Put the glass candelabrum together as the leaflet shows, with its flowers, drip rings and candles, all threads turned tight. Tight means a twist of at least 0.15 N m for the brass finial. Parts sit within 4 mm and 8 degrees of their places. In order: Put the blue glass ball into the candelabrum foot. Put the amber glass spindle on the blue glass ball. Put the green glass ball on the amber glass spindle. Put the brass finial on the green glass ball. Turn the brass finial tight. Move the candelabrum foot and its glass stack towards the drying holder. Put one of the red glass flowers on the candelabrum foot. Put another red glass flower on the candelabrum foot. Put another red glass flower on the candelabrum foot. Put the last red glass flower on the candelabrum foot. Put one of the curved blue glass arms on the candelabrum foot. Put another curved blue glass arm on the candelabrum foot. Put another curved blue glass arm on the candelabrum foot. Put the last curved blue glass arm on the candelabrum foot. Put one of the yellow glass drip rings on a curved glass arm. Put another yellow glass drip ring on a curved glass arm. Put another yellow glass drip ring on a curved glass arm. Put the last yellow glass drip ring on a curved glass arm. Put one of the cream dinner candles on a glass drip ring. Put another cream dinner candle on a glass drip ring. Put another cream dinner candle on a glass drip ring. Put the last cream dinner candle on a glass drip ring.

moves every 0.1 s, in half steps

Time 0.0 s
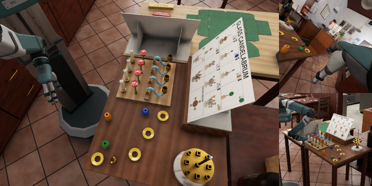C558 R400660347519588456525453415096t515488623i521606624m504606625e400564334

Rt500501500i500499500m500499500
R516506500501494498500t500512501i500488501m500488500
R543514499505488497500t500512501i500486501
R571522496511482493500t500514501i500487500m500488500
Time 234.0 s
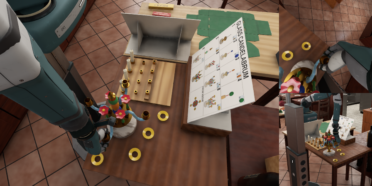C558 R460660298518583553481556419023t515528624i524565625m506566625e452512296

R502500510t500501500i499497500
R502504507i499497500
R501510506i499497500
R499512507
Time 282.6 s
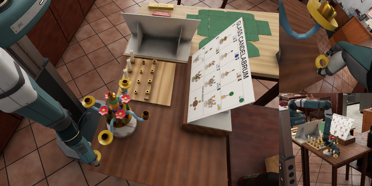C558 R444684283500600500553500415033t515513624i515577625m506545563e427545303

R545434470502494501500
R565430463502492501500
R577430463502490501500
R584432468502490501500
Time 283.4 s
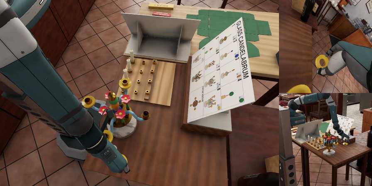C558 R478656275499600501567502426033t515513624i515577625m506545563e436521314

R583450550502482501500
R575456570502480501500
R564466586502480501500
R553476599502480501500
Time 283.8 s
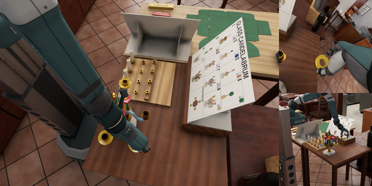C558 R492648290497600502578503437033t515513624i515577625m506545563e442513324

R543486605502478501500
R533494608500478500500
R525502601501480498500
R517510589503484500500
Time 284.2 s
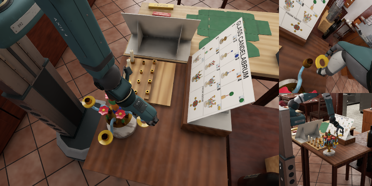C558 R499647312497600502586503450033t515513624i515577625m506545563e448510335

R510514563502488501500
R508516538500492500500
R506510518
hold
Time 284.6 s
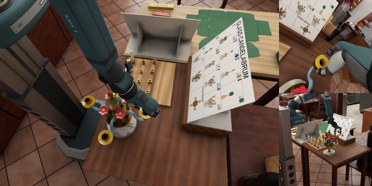C558 R500650318497600502589504454033t515513624i515577625m506545563e451512339

hold
hold
hold
R503504503502502501500
R502510504
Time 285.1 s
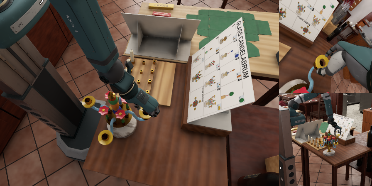C558 R500650319497600503588504453033t515513624i515577625m506545563e451512339

R500514503502502501500
R499516502
R499520502
R497526500
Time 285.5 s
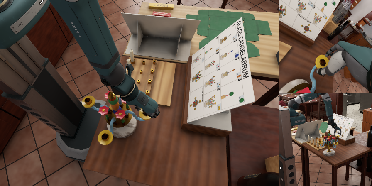C558 R500654319496600504588505453033t515513624i515577625m506545563e453515339

R496524502
R497516500t501509499i501492499
R499508502t500503500i500497500
Rt500499500i500501500
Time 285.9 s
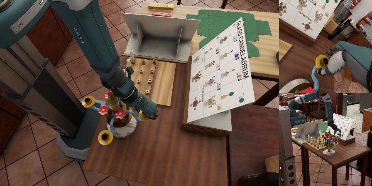C558 R499657319496600503588505453034t515512624i515578625m506545563e454518338

Rt500496500i500503500
Rt500495500i500504500
Rt500494500i500508500m500499505
Rt500497500i500506500m500498507
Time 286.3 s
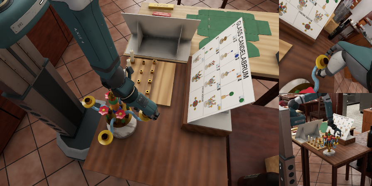C558 R499657319496600503588505453042t515507625i515585626m506544565e454518338

Rm500499509
Rt500501500
Rm500501504
hold
hold
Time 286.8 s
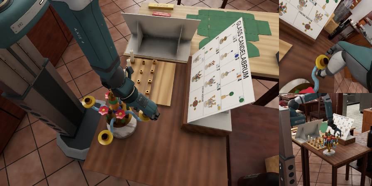C558 R499657319496600503588505453043t515507624i515586625m506543573e454518338

R500478500t500511500i500489500m500500501
R499456502i500488500
R495442519500496500500t500510500i500489500
R491442542500492500500t500502500
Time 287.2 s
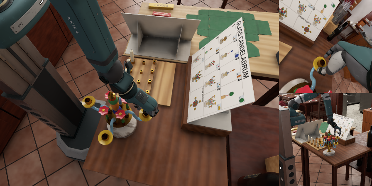C558 R499649321496600503589505454027t515517625i515575626m506543574e451511340

R487456569498486499500t500502500
R481474588498482499500t500503500
R477490597500480500500t500502499i500496499
R474502600500480500500t501506499i501493499m500500498
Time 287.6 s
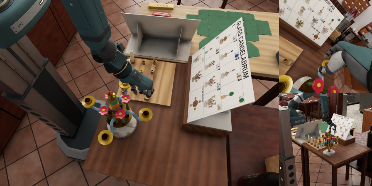C558 R495643338497600502594503465023t515520624i515572625m506543574e451503350

R472512599500478497500t500501500i500501500m499500500
R470520599500478497500i500503500m500500501
R467526600500478500500m500500501
R467528597500476500500
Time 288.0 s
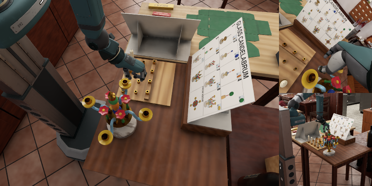C558 R488646358498600501598502481021t515521624i516572625m506543574e455505361

R465534596501476498500
R462538593501476498500
R462542590500476497500
R461546585501476498500
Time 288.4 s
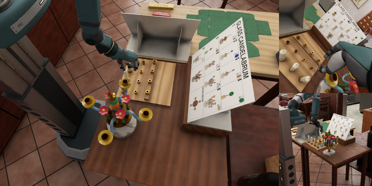C558 R480654377499600500600501499022t515521624i515572625m506543574e461514374

R463546573501480498500
R468542557501482498500
R478534539500488500500
R488524524500494500500
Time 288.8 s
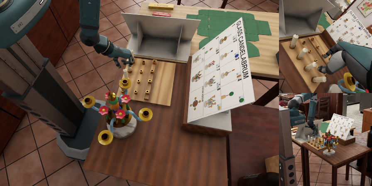C558 R474664389500600500599500512022t515521624i515572625m506543574e464524384

R494512511
hold
R500500503500500500500
hold
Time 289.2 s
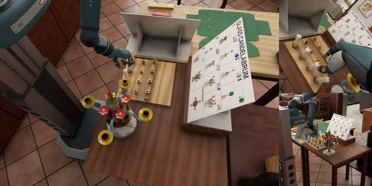C558 R473665391500600500599500513022t515521624i515572625m506543574e464526386

R500500500
hold
hold
hold
R500518500
